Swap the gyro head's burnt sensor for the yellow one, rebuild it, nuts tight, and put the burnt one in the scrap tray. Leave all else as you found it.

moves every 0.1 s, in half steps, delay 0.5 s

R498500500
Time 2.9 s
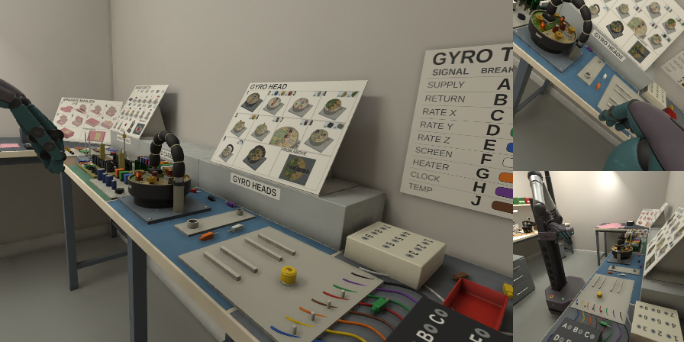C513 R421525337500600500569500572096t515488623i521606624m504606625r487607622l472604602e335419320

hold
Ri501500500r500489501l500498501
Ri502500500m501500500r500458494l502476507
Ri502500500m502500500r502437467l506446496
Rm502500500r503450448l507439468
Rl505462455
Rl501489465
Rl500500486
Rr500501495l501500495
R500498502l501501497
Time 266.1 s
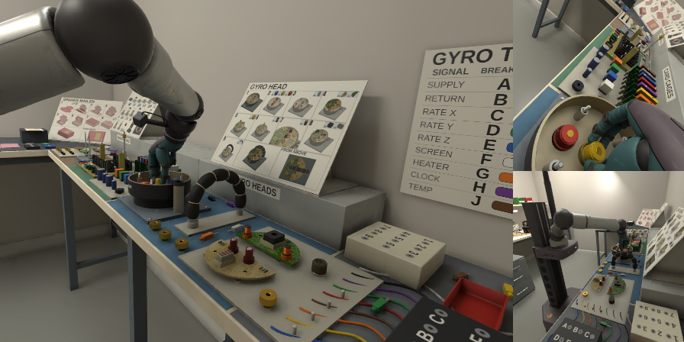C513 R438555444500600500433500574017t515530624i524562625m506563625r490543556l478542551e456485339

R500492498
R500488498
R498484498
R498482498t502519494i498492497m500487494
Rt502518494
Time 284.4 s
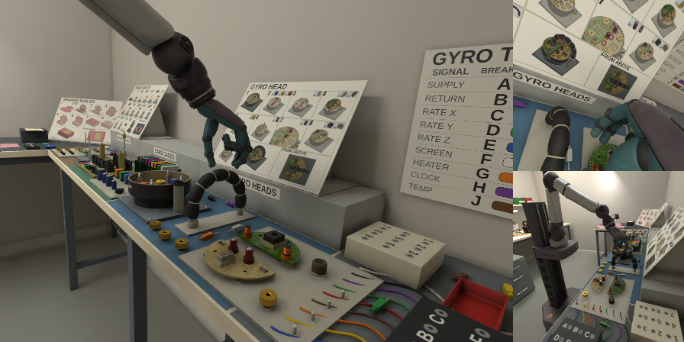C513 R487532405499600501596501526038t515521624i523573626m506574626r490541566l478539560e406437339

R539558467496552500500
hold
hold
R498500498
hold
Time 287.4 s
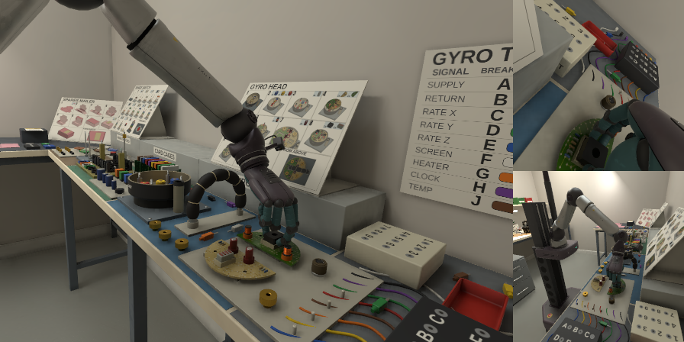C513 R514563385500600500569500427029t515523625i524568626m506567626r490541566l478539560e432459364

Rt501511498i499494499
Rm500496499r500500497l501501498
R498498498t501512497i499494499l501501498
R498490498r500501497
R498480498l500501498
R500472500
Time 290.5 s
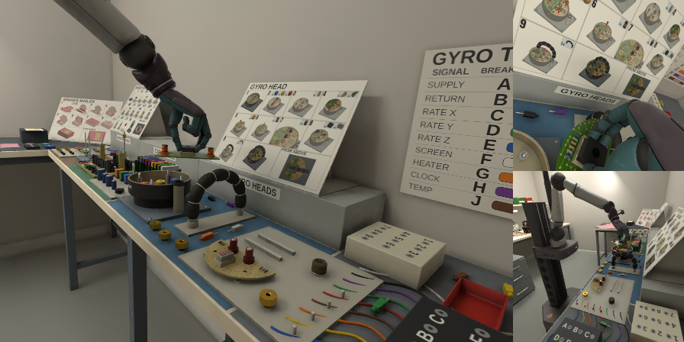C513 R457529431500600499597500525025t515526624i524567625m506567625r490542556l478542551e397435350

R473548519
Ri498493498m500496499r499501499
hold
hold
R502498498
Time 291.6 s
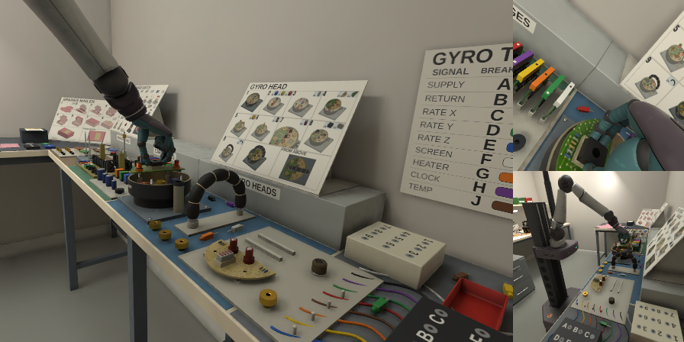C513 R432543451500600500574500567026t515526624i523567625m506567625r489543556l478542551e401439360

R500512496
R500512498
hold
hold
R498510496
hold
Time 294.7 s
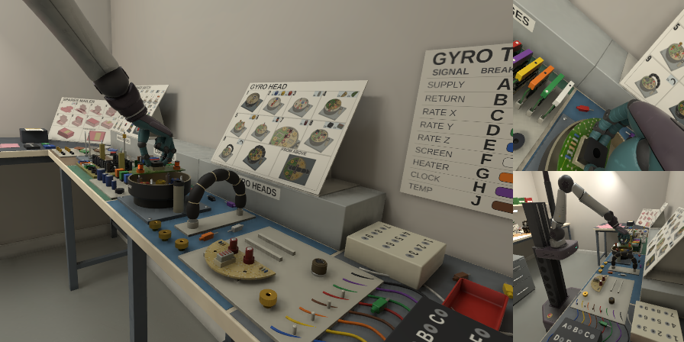C513 R432544451500600500575500567026t513526624i524566625m506567625r489543556l478542551e401439360

R502502498500498500500
R502506498500494500500
R502510496
R500510496
R500510496
R500510498
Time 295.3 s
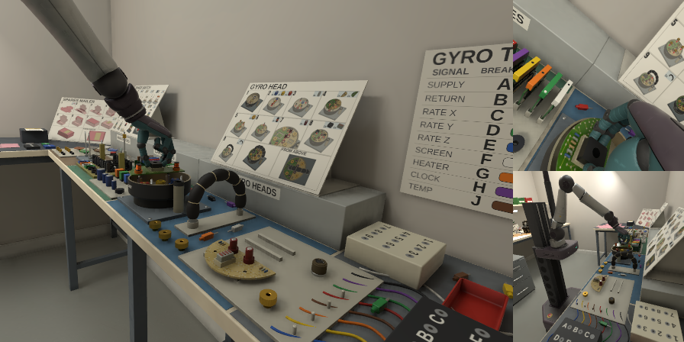C513 R432544451500600500577500564026t515526624i524567625m506567625r489543556l478542551e400439361

R500506498
R500502498
hold
hold
hold
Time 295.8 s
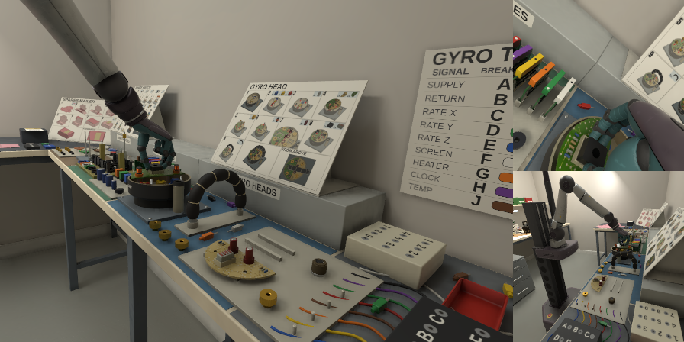C513 R432547451500600500575500566026t515526624i524566625m506567625r489543556l478542551e401439362

R500502498
R500508498
R500512498
R500512498
hold
hold
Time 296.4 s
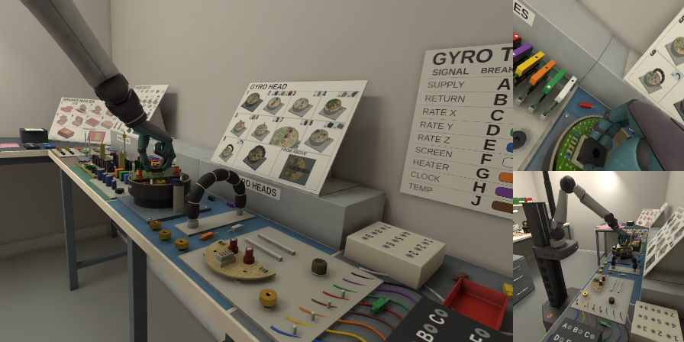C513 R432548451500600500575500566026t515526624i524566625m506567625r489543556l478542551e401440363

hold
R500504496t501506499i500497500m500498500
Rt500501500i500501500m500500501
Rt500498500i500502500m500502500
Rt500496500i500504500m500505500
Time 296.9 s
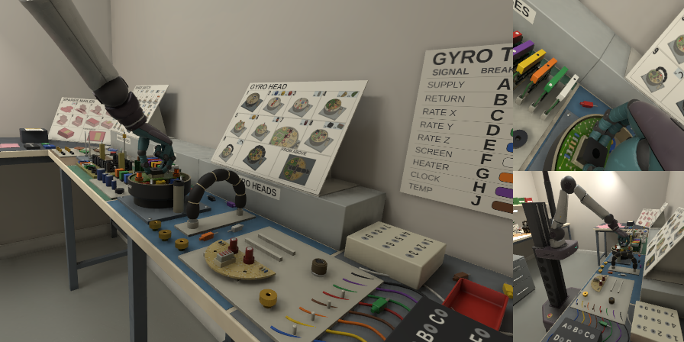C513 R432549451500600500575500566026t515525625i524566625m506567625r489543556l478542551e401440364

Rt500495500i500505500m500505500
Rm500504500
hold
R500498498r500499502l500499501
Rt501500500m500501500r500498506l501498505
Rt501501500r500499505l500499504
Ri500501501r500499503l500499503
Rr501498503l501498503
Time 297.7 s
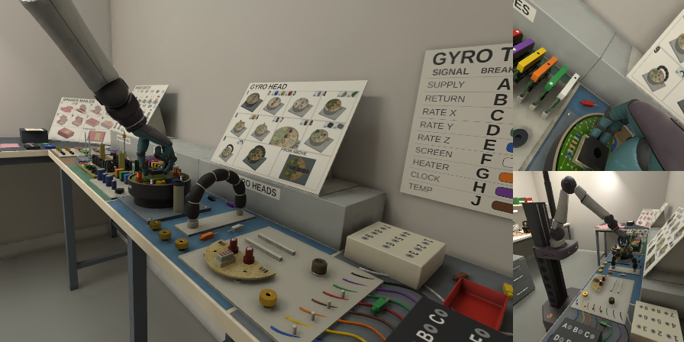C513 R432550451500600500575500566038t514520625i524572625m506572625r489543556l478542551e401440364

Rr501498504
Rr500499503l501499502
R502482496l500500501
R504454492r500501501l500501501
R517434471500518500500t500506500i500494500m500495500r500501501l500501502
R540432437500550500500r500501501e473476451
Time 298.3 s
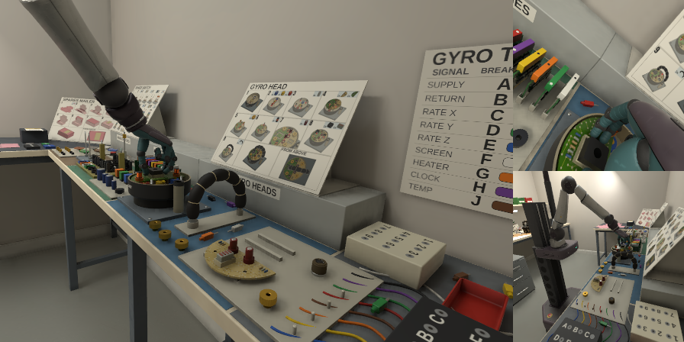C513 R432550451500600500575500566038t515520625i524573626m507573625r490540562l478539556e402440364

R563446402500580500500m500495500e469478457
R577456384500596500500t500504499i500497499
R582464376500602500500t500501500i500500499
R584466373500602500500
R584470371500602500500t500499500i500501500
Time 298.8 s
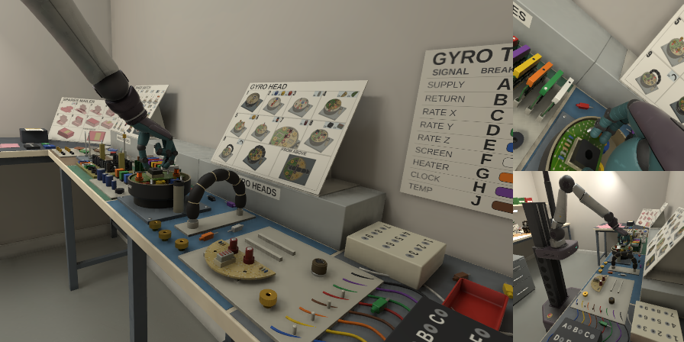C513 R433544450500600500577500564035t515522625i524572626m507572625r490540565l479539559e400438360

R584476371498604500500
R584484371498602500500
R586492371498596500500
R586502371498576500500
R584514371498544500500e528504485
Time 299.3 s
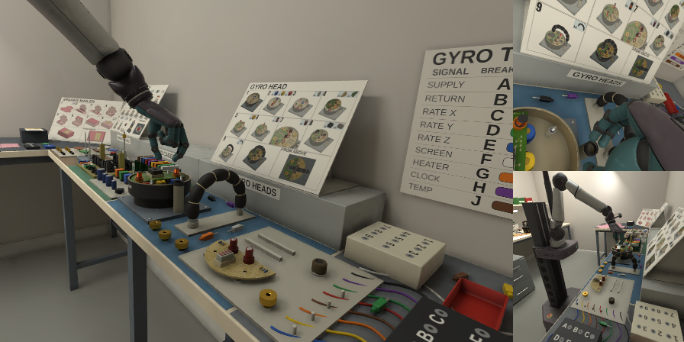C513 R448534427500600500600500503025t515527624i524567625m507567625r490540566l479539560e394435353

R580534376
R577552382
R573570388
R571576392
R563576402
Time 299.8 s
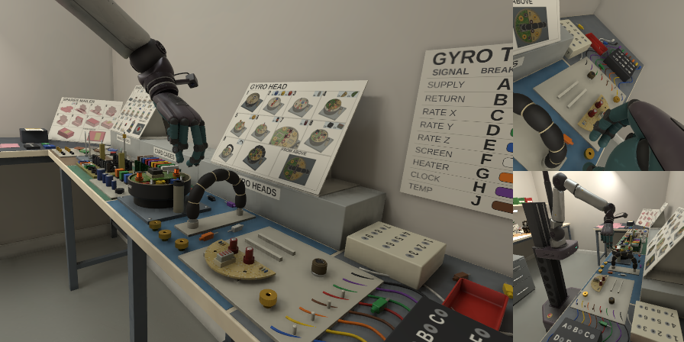C513 R467531399500600500577500436026t515527624i524567625m507567625r490540566l479539560e397436353

R548572423
R531556449
R515532476
hold
hold
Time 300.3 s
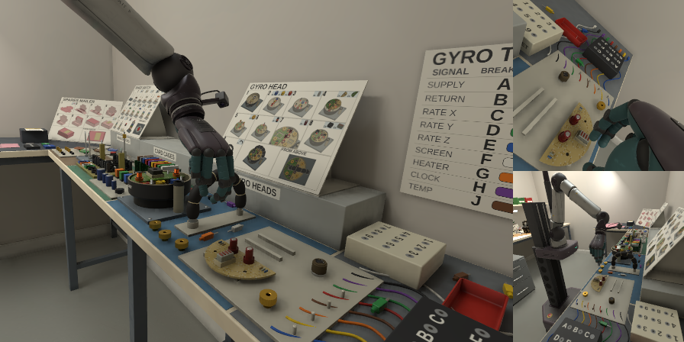C513 R484543374499600500572500430026t515527624i524567625m507567625r490540566l479539560e405437350

hold
hold
R498500498
R498510500
R500528500
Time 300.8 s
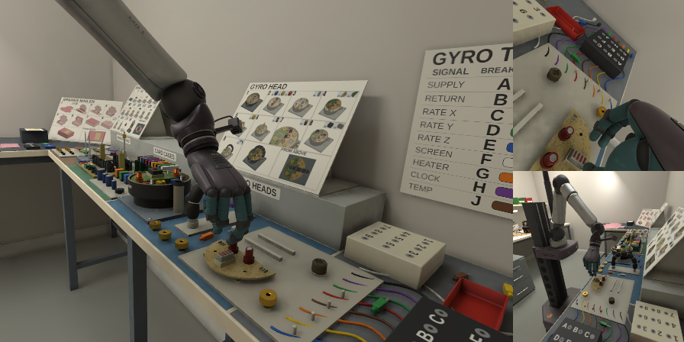C513 R491554363499600500572500430026t515527624i524567625m507567625r490540566l479539560e412441351

R500540502e526516511
R500540502
R500534500
R500528498
R500522498
hold
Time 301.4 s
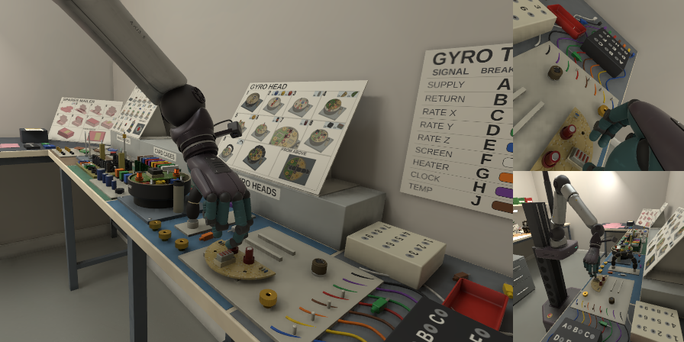C513 R491556363499600499572500430026t515527624i524567625m507567625r490540566l479539560e413441352

hold
hold
Rt500504500i500496500m500495500
hold
Rt500504500i500496500m500495500
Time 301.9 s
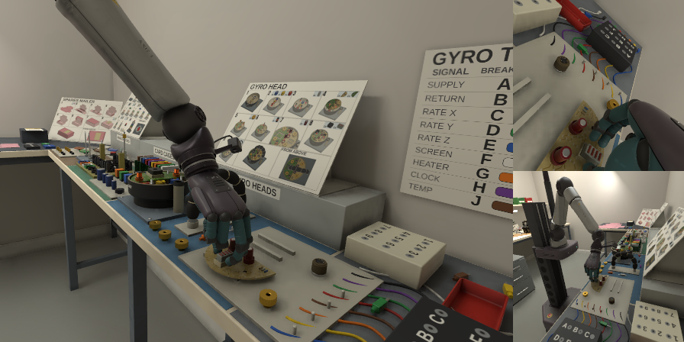C513 R491563364499600499572500430026t515527624i524567625m507567625r490540566l479539560e418444355

Rt500504500i500496500m500495500
Ri500496500m500495500
Rt500504500i500496500m500495500
Rt500499500i500496500m500500499
Rt500501500i499500500m500498499
Rt500506498i499499499m500497498r500500499l500500499
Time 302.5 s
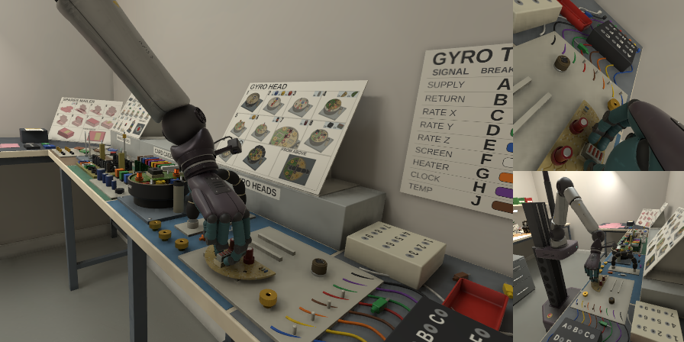C513 R491564364500600500572500430017t515531624i524563625m507562625r490540566l479539560e418445355

Rt500509498i499498499m499496499r500500497l500500497
hold
R498500498r500500497l501500497
Rr500500497l501501498
Rt501506498
hold
Rm500496498r500501499l500500499
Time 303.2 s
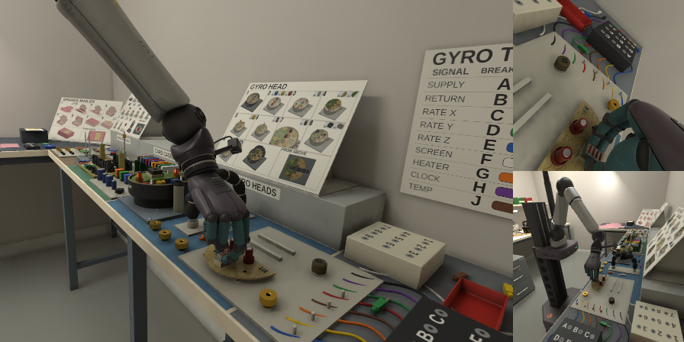C513 R491563364500600500572500430011t515533624i523560625m507559625r490540565l479539559e418445355

R498496498
R498486498
R498476500t500508498i500497499m500496499r500501499
R500470500t500509498r499501498l500501499
R500474500
R500484498t500511497i499495499m500494498r500501498l500501498
hold
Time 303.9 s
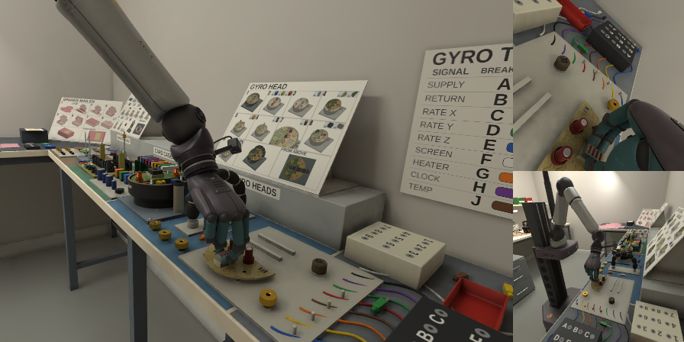C513 R491563364500600499572500430011t515533624i523560625m506558625r490541560l479540555e418445355

Ri499494498m500493497r500501498l500501498
hold
hold
hold
hold
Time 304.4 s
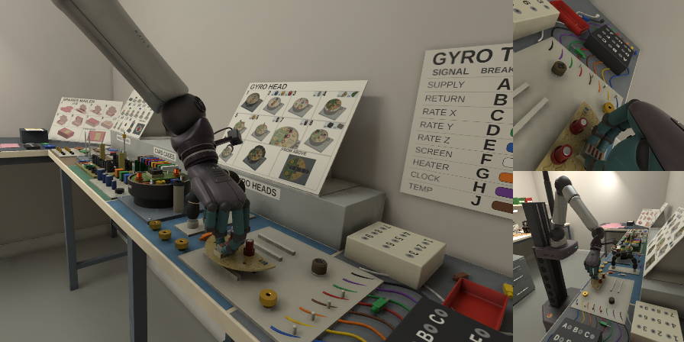C513 R491559364499600499572500430010t515534624i523560625m506558625r490542558l478541553e415443353

R498498500
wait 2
R494470506502496498500
R487440518502490498500
R471408541502474500500
R458396563500460500500
R448388578500450500500
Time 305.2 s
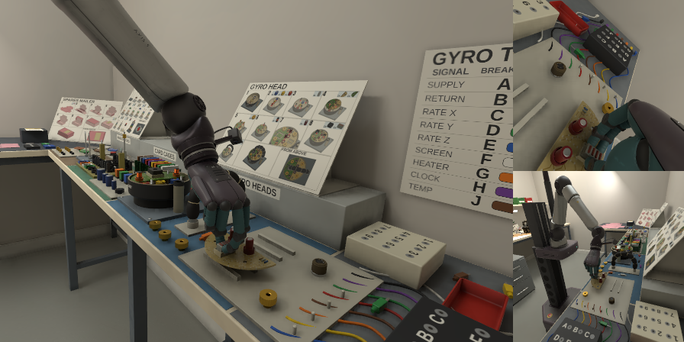C513 R491559364499600499572500430010t515534624i523559625m507558625r490543557l478542551e415443353

R442390586500446500500i500496499m499493497r500500499
R437408596500438500500
R431432608500430500500
R425462618500424500500
R422482624500420500500
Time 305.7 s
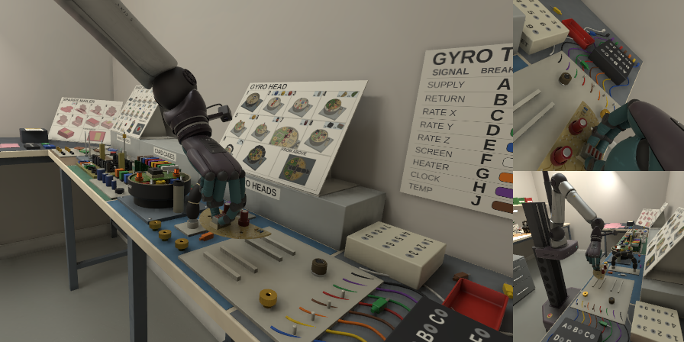C513 R487546370500600500580500440010t515534624i523559625m507558625r490543557l478542551e405437349

R420496626500420500500
R420500628502420500500
R420504626502420502500
R420514624502418502500e530506511
R425536616502424500500e551512523
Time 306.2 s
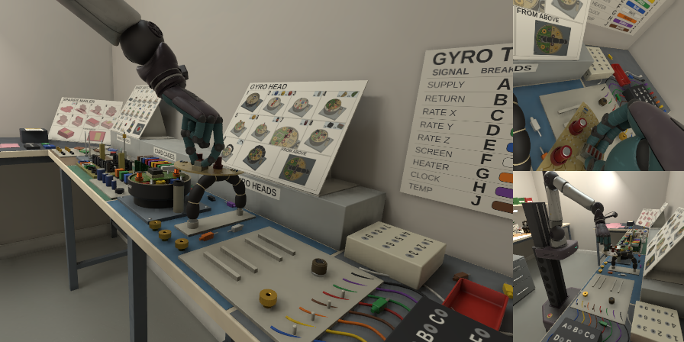C513 R473528392500600500599499484010t515534624i524559625m506558625r490543556l478542551e389432342

R435560602502434500500e565518536
R454578573502454500500e559522546
R471578543502472502500e545520549
R486556516e525514535
hold
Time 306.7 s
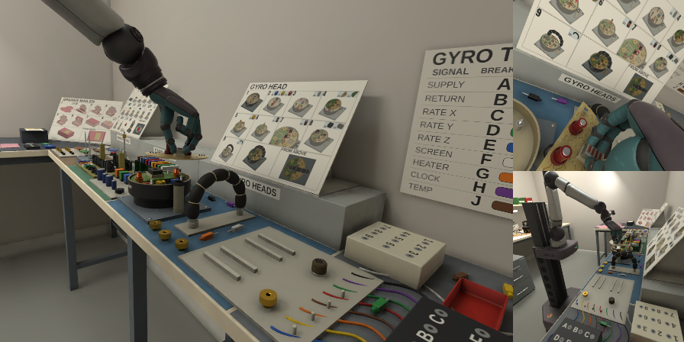C513 R456528420500600499590500544010t515534624i524559625m506558625r490543556l478542551e389432342

R500506498
hold
R500500498500500500500
R500500498
R500504498500498500500
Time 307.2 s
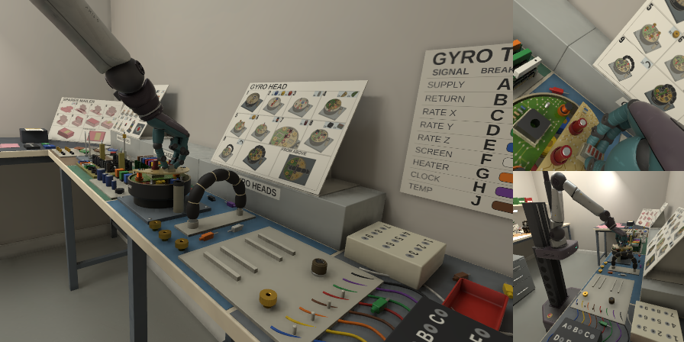C513 R446542436500600500571500571010t515534624i524559625m506558625r490543556l478542551e399436351

R502506498500496500500
R502510496
R500510498
R500512496
R498510498
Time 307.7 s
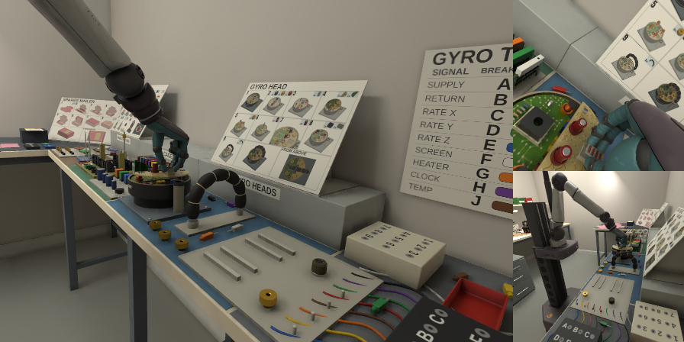C513 R446544436500600500570500571010t515534624i524559625m506558625r490543556l478542551e400436351

R500508498
hold
hold
hold
R500502498
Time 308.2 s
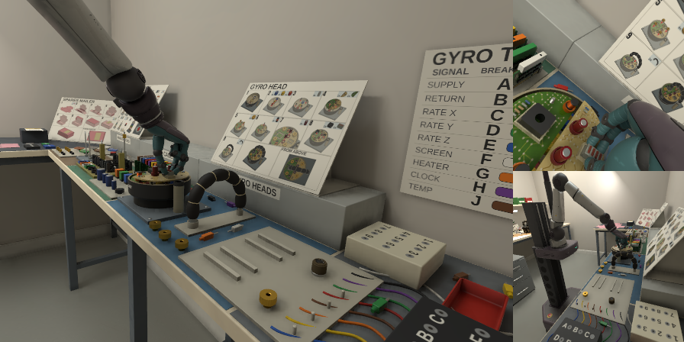C513 R446546436500600500569500572010t515533624i524559625m506558625r490543556l478542551e401436352

R500508498
R500512498
R500512498
R500508498
hold
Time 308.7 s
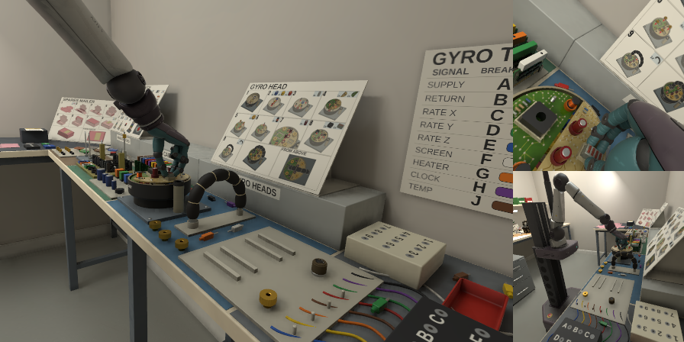C513 R446547436500600500569500572010t515533624i524559625m506558625r490543556l478542551e401437353

hold
hold
Rt500506498i499498499m500497498
Rt500501500i500501500m500500501
Rt500498500i500502500m500502500
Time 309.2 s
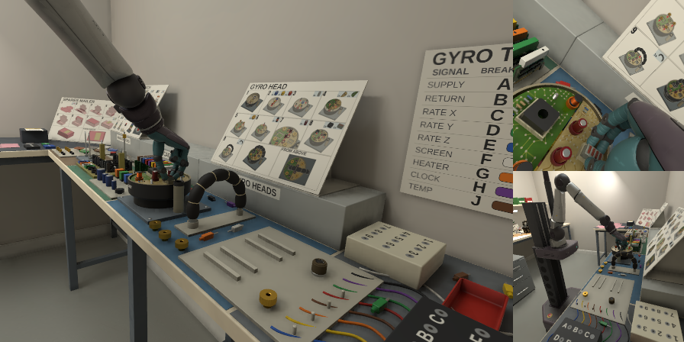C513 R446549436500600500569500572010t515533624i524558625m506558625r490543556l478542551e401437355

Rt500496500i500504500m500505500
Rt500493499i500507500m500510499r500499502l500499501
Rt500493499i500507500m500508500r500497503l501498505
Rt500497500r500498506l500499503
Rr500499504l501498503
Rt500501500l501498503
Rt500501500r500500502
Rt500501500r500500502l500500502
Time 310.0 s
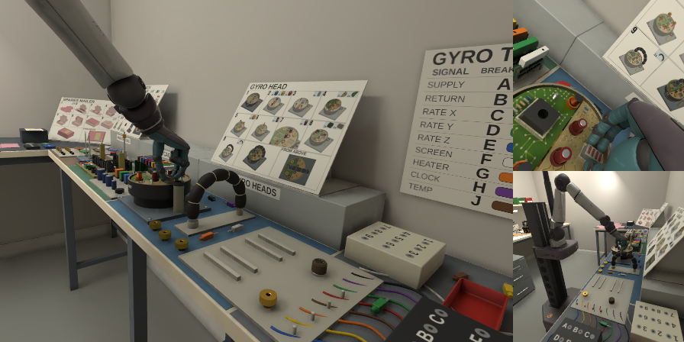C513 R446549436500600500569500572019t515528624i524563625m506563625r490543556l478542551e401437355

Rr500500502l500500502
Rr500500502
Rr500500502
R500482494t500498500i500502500m500502500r500500502l500501501
R504452490
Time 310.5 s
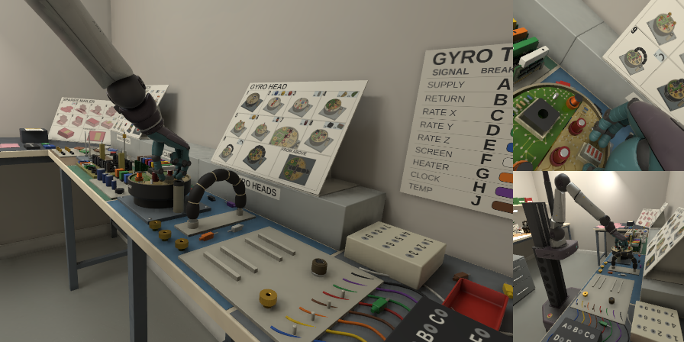C513 R446549436500600500569500572027t515526624i524567625m506567625r490540563l479538557e401437355

R517430471500494500500t500498500m500502500
R536426441500486500500e488484420
R554436414500480500500e487486414
R563448400500476500500e490490418
R567458396500474500500e496496424
R575470388500472500500e504502432
R580482378500470502500e520510427
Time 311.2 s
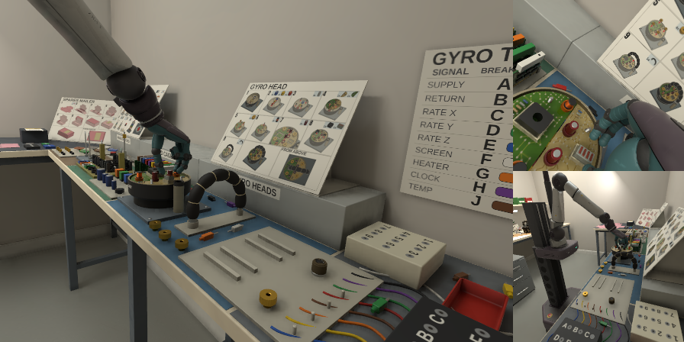C513 R447543434500600500569500573030t515524624i524569625m506569625r490540566l478539560e400436350

R586496369500468502500
R588504365500468500500
R586520365500470500500
R584536369500472500500
R582552374500478500500
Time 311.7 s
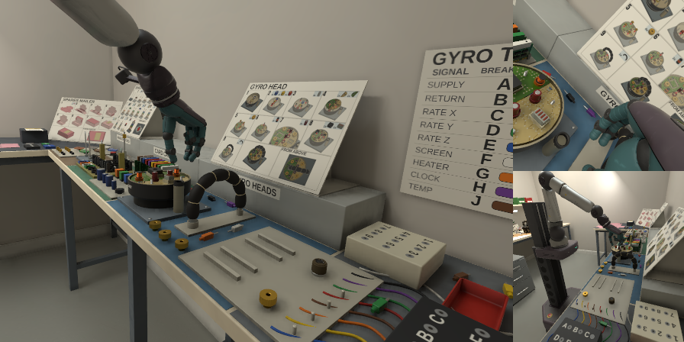C513 R461532414501600500556500583030t515524624i524569625m506570625r490540566l478539560e398434333

R580558374
R578560376
R578560376
R578562378
R578562378
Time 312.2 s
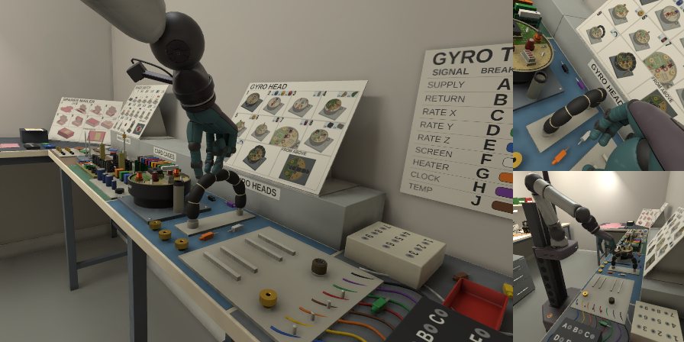C513 R479534386500600500536500593030t515524624i524569625m506570625r490540566l478539560e409440314

R567562394
R554560416
R531546449
R513524478
hold
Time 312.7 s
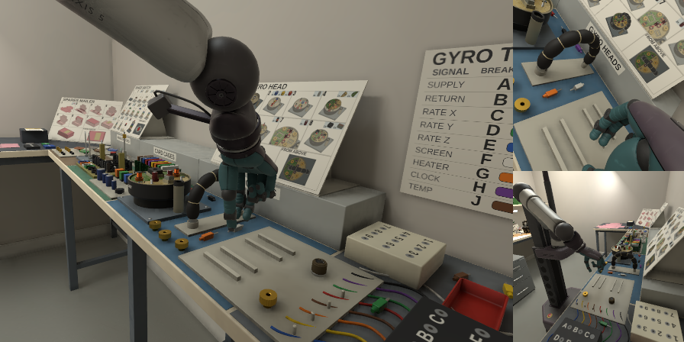C513 R497547358500600500530500595030t515524624i524569625m506570625r490540566l478539560e422453299

hold
R498498500
hold
hold
hold
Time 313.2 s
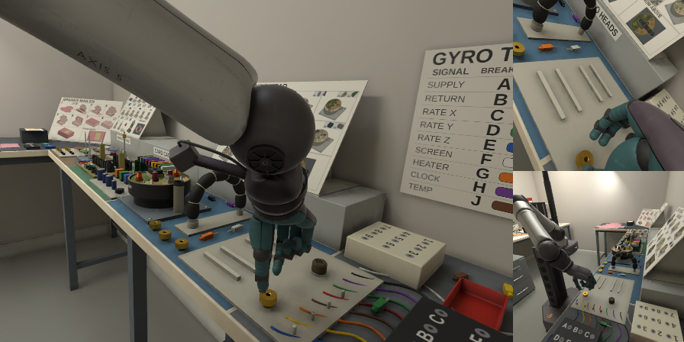C513 R508559342500600500530500595030t515524624i524569625m506570625r490540566l478539560e429465291

R496496502
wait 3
R502514500
R504530498
R504536498
R502530500
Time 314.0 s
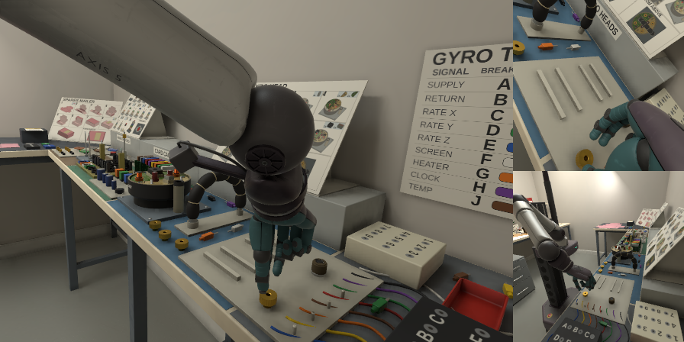C513 R508559342500600500531500595030t515524624i524569625m506570625r490540566l478539560e429464291

R500524500
R498522500
R498516500
hold
hold
Rt500505500i500496500m500495500
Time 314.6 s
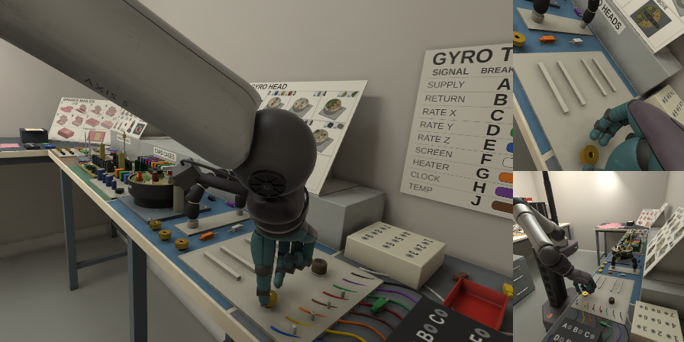C513 R509564342500600500531500595030t515524624i524569625m506570625r490540566l478539560e431468291

hold
Rt500505500i500496500m500495500
Rt500504500i500496500m500495500
Rt500504500i500496500m500495500
Rt500499500i500496500m500499500
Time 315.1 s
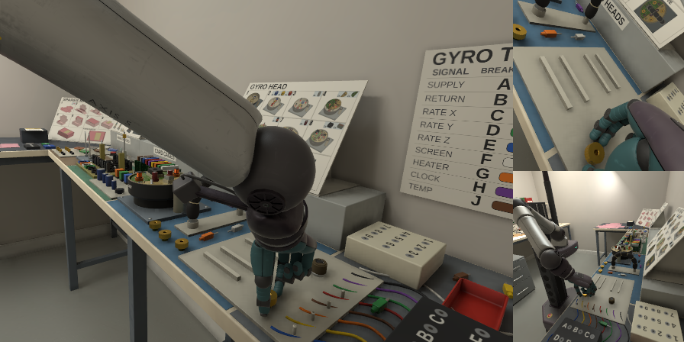C513 R509567342500600500530500595030t515524624i524569625m506570625r490540566l478539560e433469290

Rt500503499i500499500m500499499
Rt501510497i499498499m500496498r500500498l501500498
Rt501514496i499496498m500495498r500500497
Rt501510497r500500497l501500497
Rr500500497
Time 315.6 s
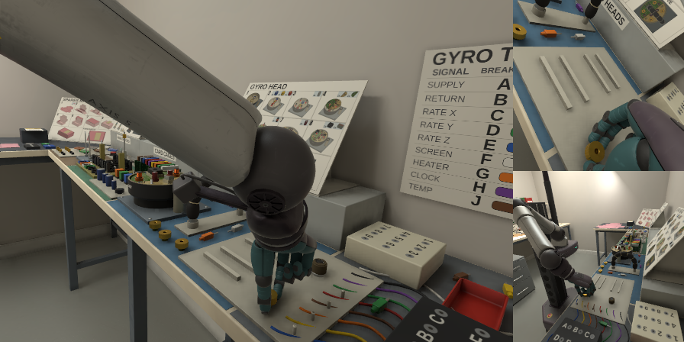C513 R509567342500600500531500595019t515529625i524564625m506563626r490540566l478539560e433469290

Rt501509498r500500497l501500498
Rr500500497l500500498
hold
Rr500500497l500500498
hold
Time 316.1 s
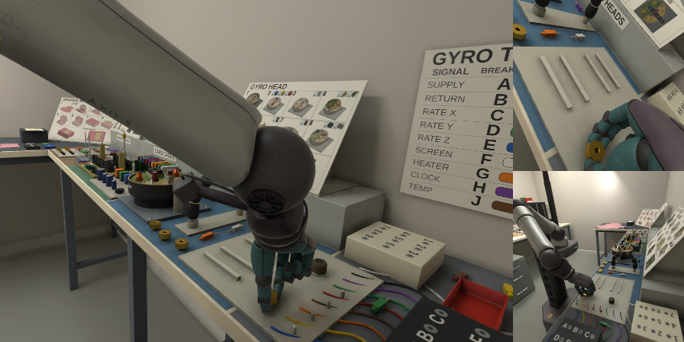C513 R509567342500600500531500595017t515531624i524563625m507563625r490540564l479539557e433469290

R496492500r500501497l500501498
R496464502
R490432510
R465412539r499501499l500501499
R436414574
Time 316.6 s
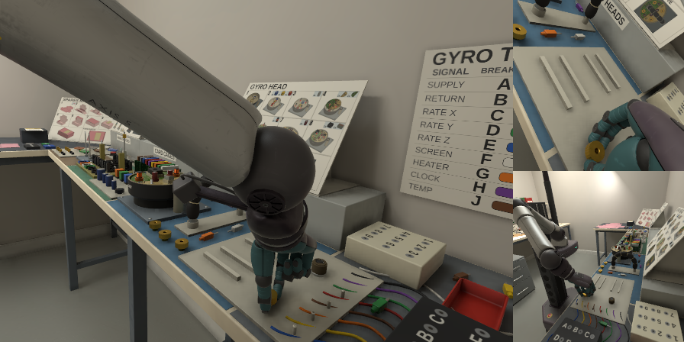C513 R509567342500600500531500595017t515530624i524563625m507563625r490540559l479539554e433469290

R413424601
R403432613r500502499l500501499
R399438617t501511497i499495499m499494498
R397438617t501512497i499494499
R397438619t501513496i499493498m499493497
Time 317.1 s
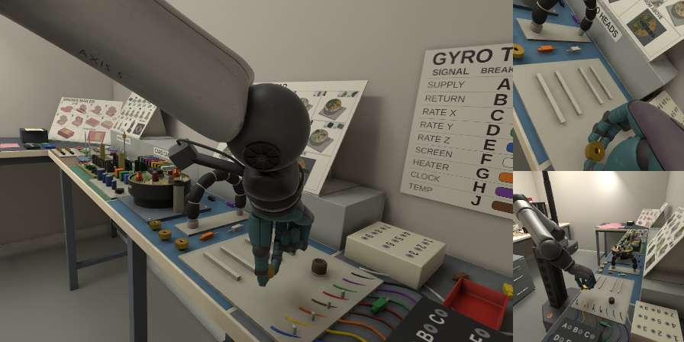C513 R506556345500600500531500595017t515530624i524563625m507563625r490541557l478541552e429464292

R397440617
R397442619t501511497i499494498m500494498
R397446619t501509498i499495499m500495499
R395460621i499496499m501496499
R395478621500496500500
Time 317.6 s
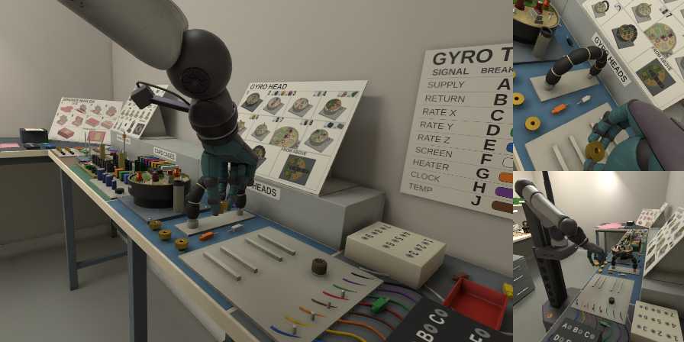C513 R485542370500600500531500595017t515531624i524563625m506562625r490543556l478542551e415447304

R397498619500474500500
R401512617502446500500
R405520611502412502500
R409524607502388502500t501511497i499495499m499495498
R411524605500374502500t501512496i499494498m499494497
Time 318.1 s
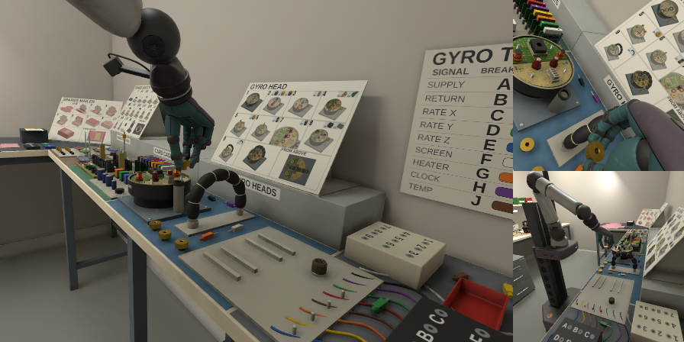C513 R463531396500600499531500595017t515530624i524563625m506562625r490543556l478542551e400436319

R411526605500368500500t501514496i499493498m499493497
R411526605500368500500
R415530601502374502500
R432544578500402502500t501513496
R453554549500436502500
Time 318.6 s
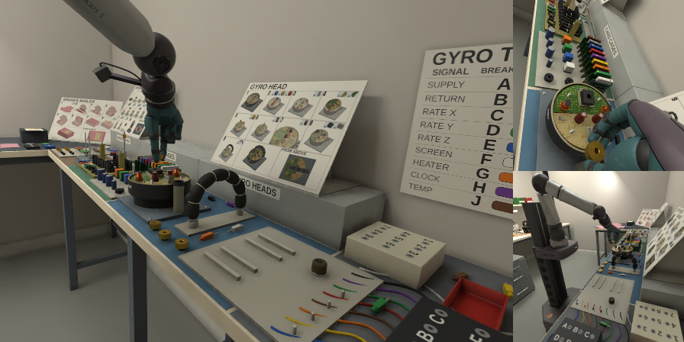C513 R442534422500600500476500597017t515530624i524563625m506562625r490543556l478542551e413440325

R477544523500470500500
R490520506502488500500
R498504500t500509498i499496499m501496499
hold
hold
